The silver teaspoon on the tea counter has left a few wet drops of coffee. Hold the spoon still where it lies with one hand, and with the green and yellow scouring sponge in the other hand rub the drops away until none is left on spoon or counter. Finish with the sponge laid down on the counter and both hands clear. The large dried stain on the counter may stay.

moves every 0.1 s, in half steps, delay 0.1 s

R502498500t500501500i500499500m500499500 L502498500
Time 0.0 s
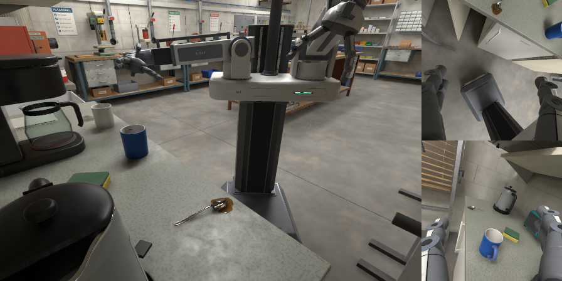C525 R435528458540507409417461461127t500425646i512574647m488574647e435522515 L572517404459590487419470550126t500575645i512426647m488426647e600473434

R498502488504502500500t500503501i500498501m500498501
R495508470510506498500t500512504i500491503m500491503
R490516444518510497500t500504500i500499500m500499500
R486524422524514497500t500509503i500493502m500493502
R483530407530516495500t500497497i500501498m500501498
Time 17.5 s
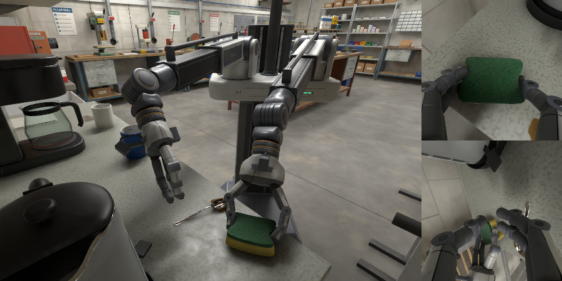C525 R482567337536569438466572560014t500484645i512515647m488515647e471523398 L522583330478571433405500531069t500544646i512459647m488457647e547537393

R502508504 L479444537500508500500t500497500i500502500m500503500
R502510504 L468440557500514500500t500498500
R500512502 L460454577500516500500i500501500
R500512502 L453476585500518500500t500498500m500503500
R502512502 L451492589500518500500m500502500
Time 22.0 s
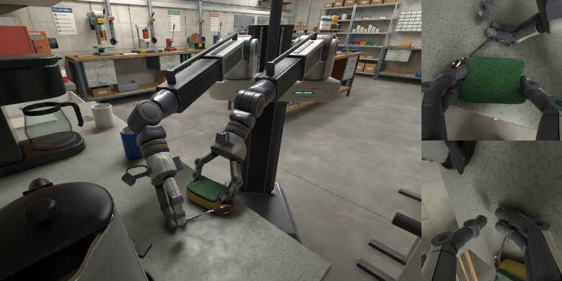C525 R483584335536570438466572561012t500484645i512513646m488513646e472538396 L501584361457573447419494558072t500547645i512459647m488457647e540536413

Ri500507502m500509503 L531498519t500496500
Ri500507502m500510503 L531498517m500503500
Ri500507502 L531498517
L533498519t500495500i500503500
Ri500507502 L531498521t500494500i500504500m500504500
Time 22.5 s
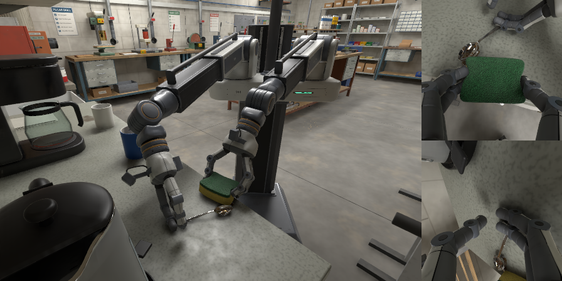C525 R483584335536570438466572561013t500484645i512514647m488514646e472538396 L509584365457573447419494558073t500547645i512458647m488457647e548535418

Rm500510503 L519494525t500493500
L503486528
Rm500511502 L493472528496500498500t500494500
Ri500507501 L489462520494498498500t500495500
L496466490494492498500t500496500i500503500
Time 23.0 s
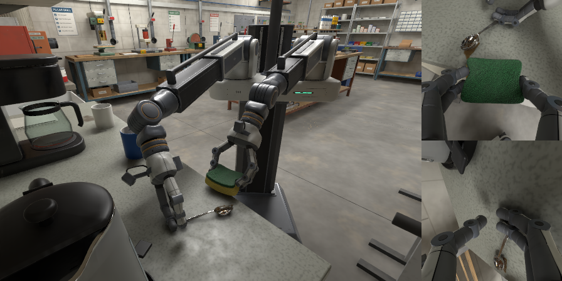C525 R483584335536570438466572561013t500484645i512515647m488514646e472538396 L512580371458573446418496558071t500546646i512459647m488456647e551533424

L503478458496484498500
Ri500507502m500511503 L510488428496478498500i500502500m500503500
L513490412494472498500t500497500
L515494406494470498500
Rm500511503 L515498406496468498500
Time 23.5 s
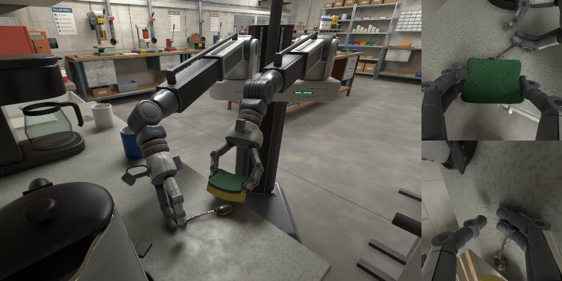C525 R483584335536570438466572561014t500484645i512515647m488515646e472538396 L513576356470571436409500542072t500546646i512459647m488456647e546530418

L517506406496468498500
L515510412494470498500t500495500m500504500
L510514434496478498500i500503500
L507510460498486498500
L505504482
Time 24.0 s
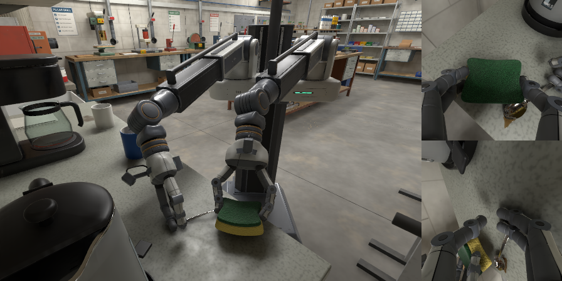C525 R483584335536570438466572561014t500484645i512515647m488515646e472538396 L517578335487569429402502520072t500546646i512459647m488456647e538533401

L502500496498498500500
Rm500511503
hold
hold
Lt500496500
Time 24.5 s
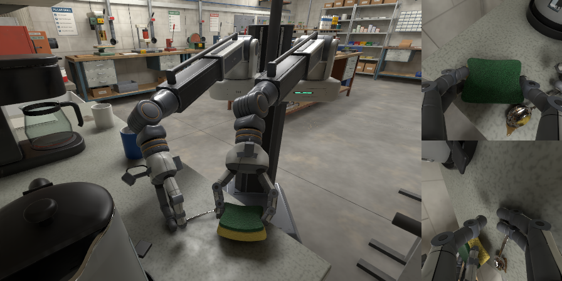C525 R483584335536569438466572561014t500484645i512515647m488515646e472538396 L518579334489569428402503518072t500546646i512459647m488456647e537534399

Rm500512503 L498498500
Li500502500
hold
L500498502
Lt500495500i500503500
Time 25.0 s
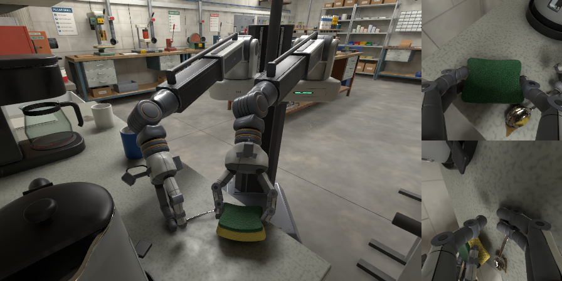C525 R483584335536569438466572561014t500484645i512515647m488515646e472538396 L517579334489569428402503518072t500546646i512459647m488456647e537534399

Ri500506501
L500504500498500500500
L500514502496500498500
L500520502494500496500
L502524502t500496500
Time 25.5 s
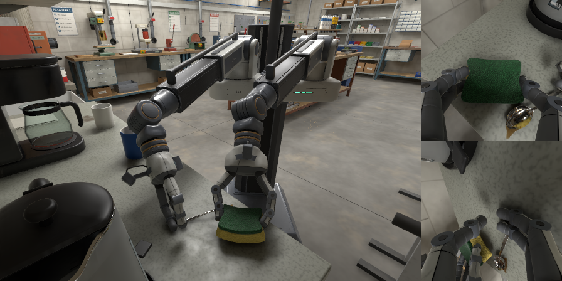C525 R483584335536569438466572561014t500484645i512515647m488515646e472538396 L517581334489568427402504518072t500546646i512459647m488456647e537536399

L496518506
Rm500512504 L488508514
L481502519t500495500
L479500523t500494499i500504499m500505499
Ri500505502 L479500525t500493499i500505499m500506499
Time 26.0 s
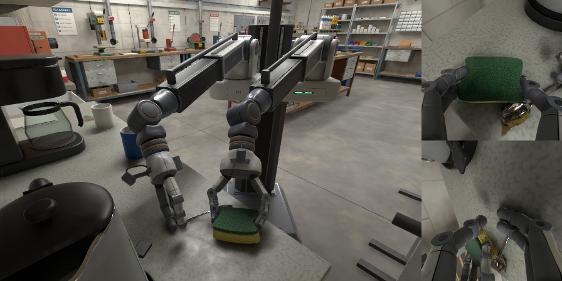C525 R483584335536570438466572561014t500484645i512515647m488515647e472538396 L515584336490567426402505518072t500546646i512458647m488456647e535540402

Rm500512503 L481500525
L495498522t500495500
L513498520t500496500i500504500m500504500
Rm500512502 L527498519t500497500i500503500
Ri500504501 L533500517t500497500
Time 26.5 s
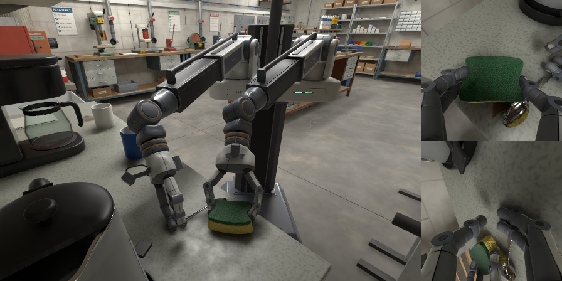C525 R483584335536570438466572561014t500484645i512516647m488515647e471538396 L513584342490567426402505518070t500545645i512459646m488457647e533540407

L533500517m500503500
L533498519
Ri500504500 L533498519t500496500
L533498519i500502500
Ri500503500 L530496509
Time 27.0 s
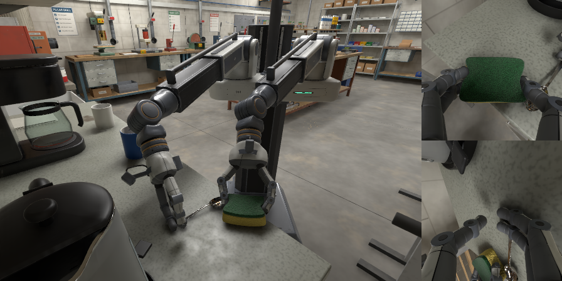C525 R483584335536570438466572561014t500484645i512516647m488515647e471538396 L522584347490567426402505518072t500547645i512458647m488457647e541539412

L526492495
L517484483500504496500
L505476482500514490500
L491474482498522486500
L485474478499526482500
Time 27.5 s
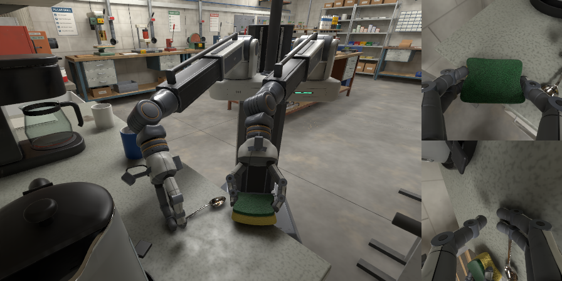C525 R483584335536570438466572561014t500484645i512515646m488515647e471538396 L526581345488567427403509524073t500547645i512458647m488456647e546537411

L481476471499528480500
Ri500503501 L479484469499530478500
L481490471499526482500
L485494478498520488500
L490496488498512492500
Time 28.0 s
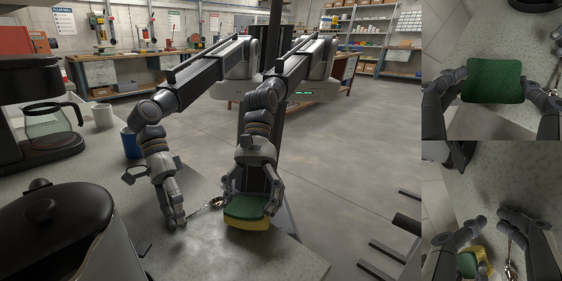C525 R483584335536570438466572561014t500484645i512515646m488515647e471538396 L521577338483569430414525545073t500547645i512458647m488456647e544532403

L496498496
Rm500513502
hold
hold
Rm500513503 L496496504498508494500
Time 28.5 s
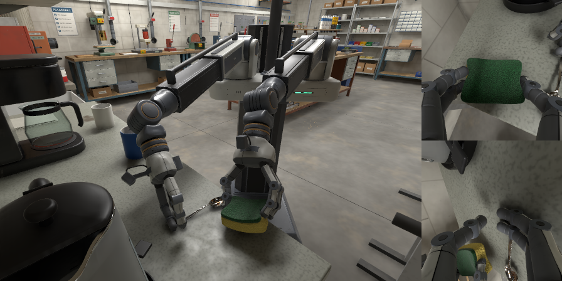C525 R483584335536570438466572561014t500484645i512515647m488515646e472538396 L520577337482569430417528548073t500547645i512458647m488456647e543532401

L494492508498518488500
L490490512497526484500
L490490514497530482500
L488490514497532480500
Rm500513504 L490488514497532480500
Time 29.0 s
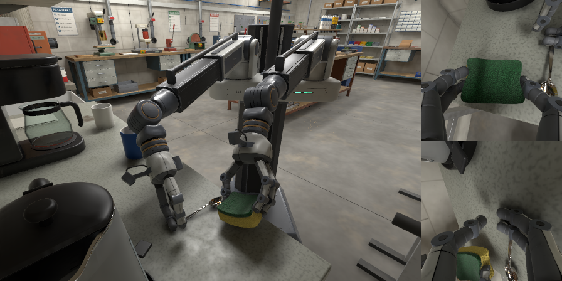C525 R483584335536570438466572561014t500484645i512515647m488515646e472538396 L517575339478570432432538562073t500547645i512458647m488456647e543531402

Ri500502501 L490490514495532480500
L490490514495530480500
L488492514497530480500
Ri500502501 L488492514497532480500
L488492514495532480500
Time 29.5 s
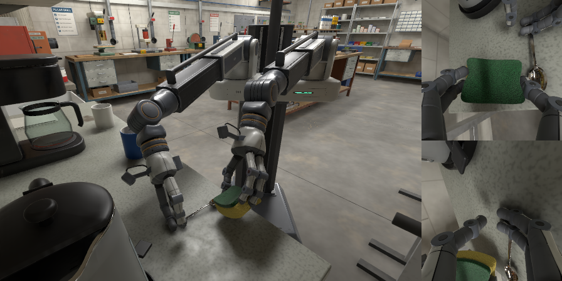C525 R483584335536570438466572561014t500484645i512515647m488515647e472538396 L514573343473573437460551576073t500547645i512458647m488456647e543528403

L488494514495530482500
L488494516497530482500
L488494516497532480500
L488496514497532480500
Ri500501500 L488496514497530480500
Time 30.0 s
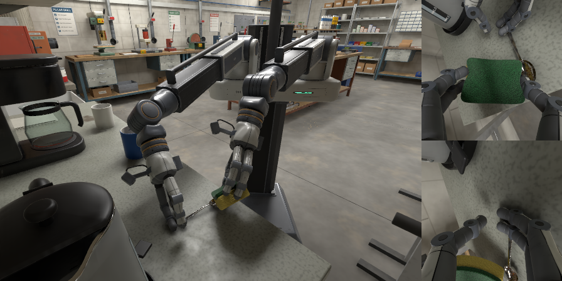C525 R483584335536570438466572561014t500484645i512515647m488515647e471538396 L511572347469575442492559581073t500547645i512458647m488456647e543525403

L488496514495530480500
Rm500514503 L488496514495530480500
L490498512497526484500
R502508500500500500500 L492498508498518488500
L496498506
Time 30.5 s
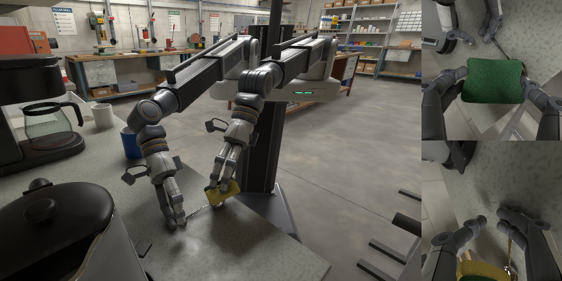C525 R483584335536570438466572561014t500484645i512515647m488515647e471538396 L508572350468579447522560577073t500547645i512458647m488456647e540523403

hold
hold
L500498500500502500500
hold
L502498500500500500500
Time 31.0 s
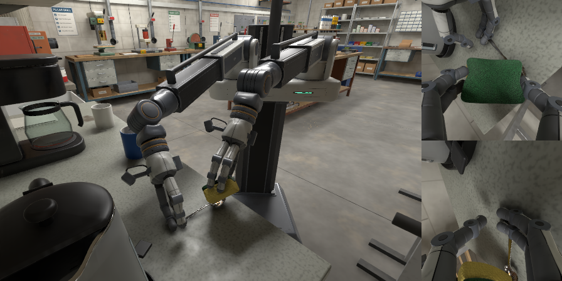C525 R483584335536570438466571561014t500484645i512515647m488515647e472538395 L507572350468579448525560576073t500547645i512458647m488456647e540523403

hold
Ri500501500
L500502500
L502514498
L502526494
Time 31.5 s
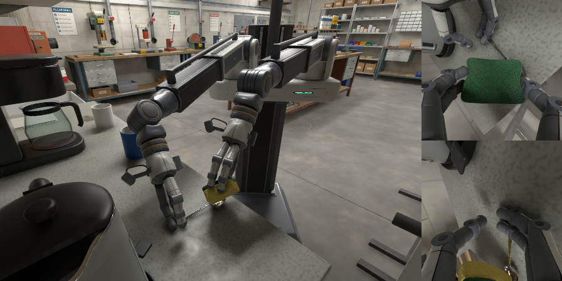C525 R483584335536570438466572561014t500484645i512515647m488515647e472538395 L507573350468579448525560576073t500547645i512458647m488456647e540523403

L498524490498500504500
L492514490496500508500
L486506490494500510500
L486500490494500510500
L500498490498500504500
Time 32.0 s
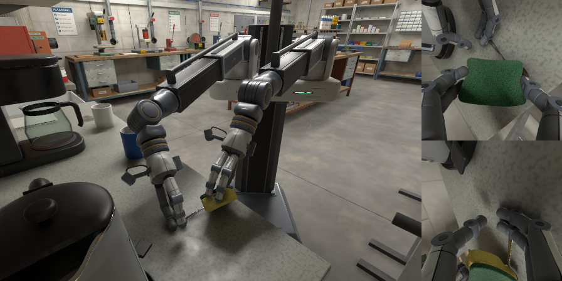C525 R483584335536570438466572561014t500484645i512515647m488515647e471538395 L505577348464576446522563574073t500547645i512458647m488456647e540528402

Rm500515503 L516498493502500496500
L524500499506500488500
L522500505508500484500
L518498509511500480500
L512496510513500476500
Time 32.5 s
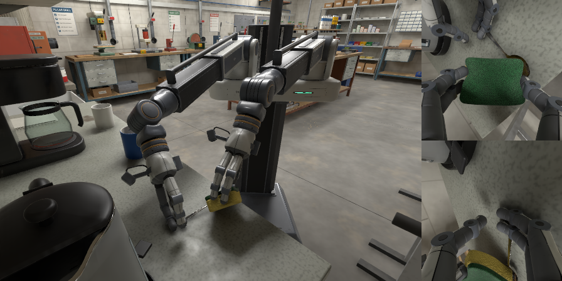C525 R483584335536570438466571561014t500484645i512515647m488515647e472538395 L509577347469581449526558577073t500547645i512458647m488456647e541527400

L504494512515500474500
L496490514515500474500
L494492516509500482500
L494496514502500494500
L498502510496500510500
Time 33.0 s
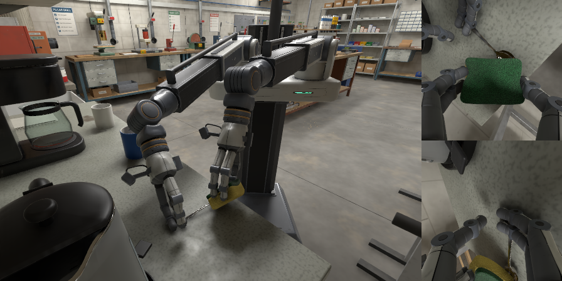C525 R483584335536570438466571561014t500484645i512515647m488515647e472538395 L509576351485589458535545582073t500547645i512458647m488456647e532521397

L500506506489500522500
L498506502485500526500
L490504500485500524500
L480502493489500520500
L478500487492500514500
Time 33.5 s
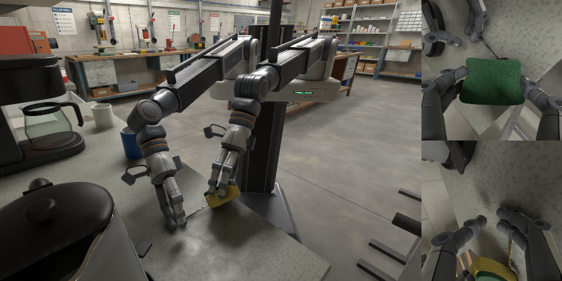C525 R483584335536570438466572561014t500484645i512515647m488515647e472538395 L507577352470581449527558577073t500546645i512458647m488456647e538525403

L495500482498500504500
L510500484504500494500
L518500493508500484500
L514500502513500478500
L510494508515500474500
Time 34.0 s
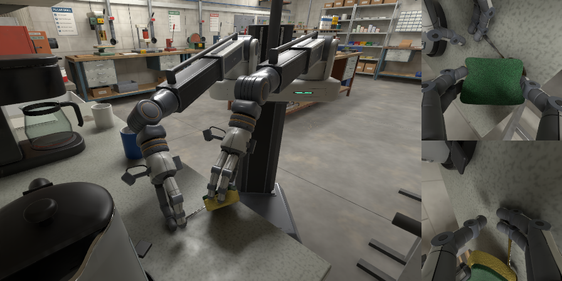C525 R483584335536570438466572561014t500484645i512515647m488515647e472538395 L508577349473583451528555578073t500546645i512458647m488456647e538526400

L508486512513500474500
L506476512506500488500
L508468506498500504500
Ri500502500 L520464485492500516500
L531468465487500520500i500503500
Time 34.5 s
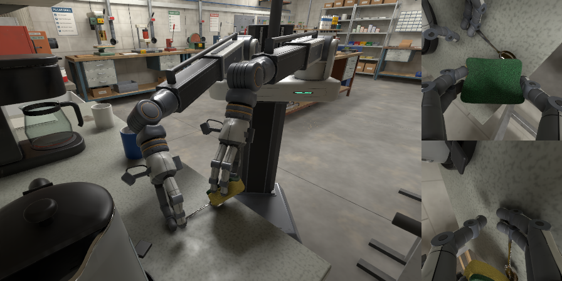C525 R483584335536570438466572561014t500484645i512515647m488515647e472538395 L510572351481588456533548581073t500547645i512458647m488456647e534519399

L525480471492500516500
Rm500515503 L510490488
Ri500502501
L500498500
hold
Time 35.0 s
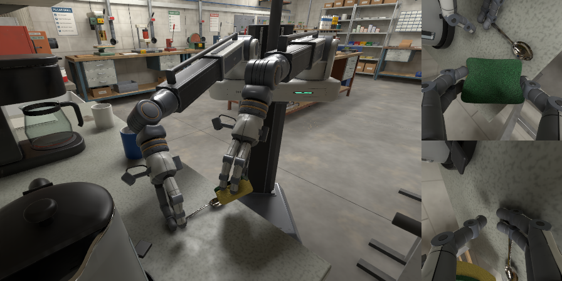C525 R483584335536570438466572561014t500484645i512515646m488515647e472538395 L514569346474584452529555579073t500547645i512458647m488456647e542518397

hold
L502500500
hold
hold
hold
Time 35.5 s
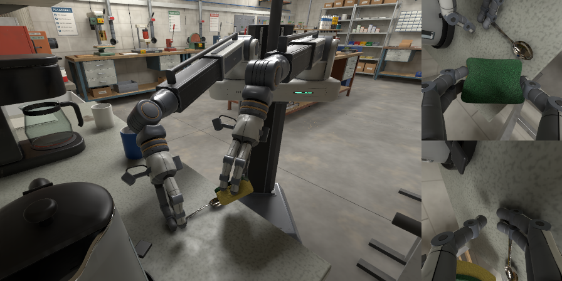C525 R483584335536570438466572561014t500484645i512515647m488515647e472538395 L514569346474584452529555579073t500547645i512458647m488456647e542518397

L486504514498500504500
L471508523496500506500
L469514525496500506500
L477518517498500504500
L492528508
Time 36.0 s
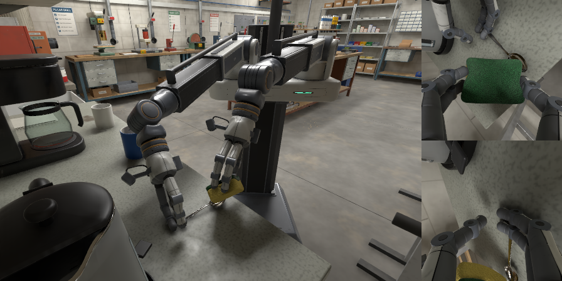C525 R483584335536570438466572561014t500484645i512515647m488515647e472538395 L509571350471582450527557577073t500547645i512458647m488456647e540521401

L502534498
L510526492502500496500
L512510488504500492500
Ri500501500 L512502490506500488500
L512498492506500486500
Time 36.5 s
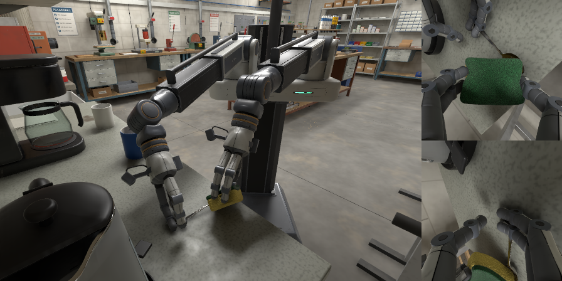C525 R483584335536570438466572561014t500484645i512515647m488515647e472538395 L510577349474583451529555579072t500546645i512458647m488456647e539525400

L506490500506500488500
Ri500501501 L498486508506500490500
L496494512502500496500
L496506508498500502500
L496510500496500510500
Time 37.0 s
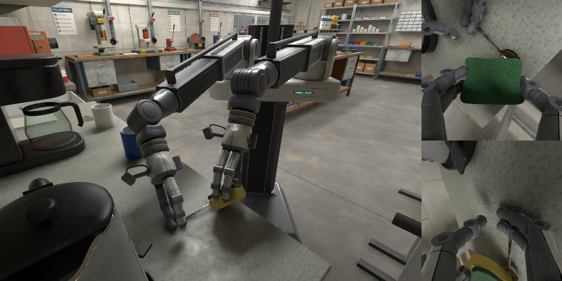C525 R483584335536570438466572561014t500484645i512515647m488515647e472538395 L510576349480587455532549581073t500546645i512458647m488456647e536522398

L494508492492500514500
Ri500501500 L496502488489500518500
L498500488489500518500
L506500494496500508500
L510500500502500496500
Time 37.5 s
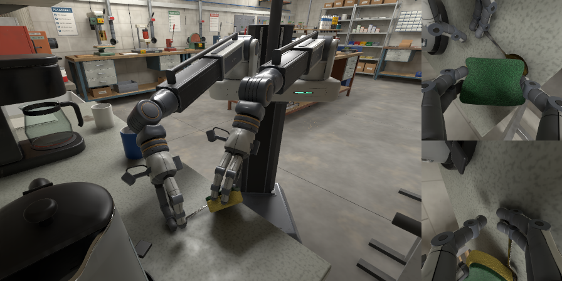C525 R483584335536570438466572561014t500484645i512515647m488515647e472538395 L509577347469580449526559577072t500546645i512458647m488456647e540526400

L508498504508500484500
Ri500501500 L502498508513500478500
L498494510513500478500
L496488512509500482500
L498476512502500492500
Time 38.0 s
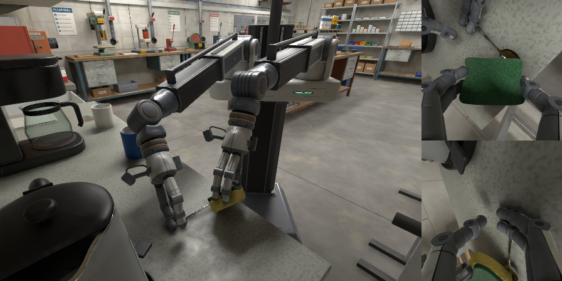C525 R483584335536570438466572561014t500484645i512515647m488515647e472538395 L510577349481588456533548581073t500546645i512458647m488456647e536523397

L504468506498500504500
L518464487492500516500
L527468469489500520500
L521480475492500516500
L510490488
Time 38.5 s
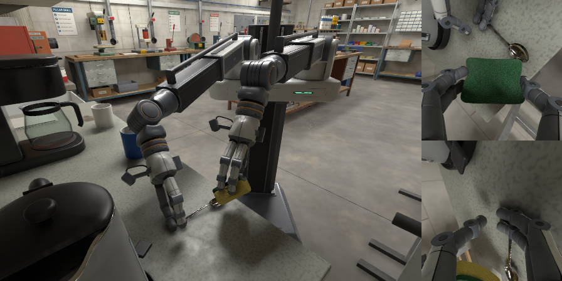C525 R483584335536570438466572561014t500484645i512515647m488515647e472538395 L513569346475584452529554579073t500547645i512458647m488456647e540518398

Ri500502500
hold
R502506502 L500500502500498500500
R502494502 L502504498502492506500
R502482502 L502508496506486512500
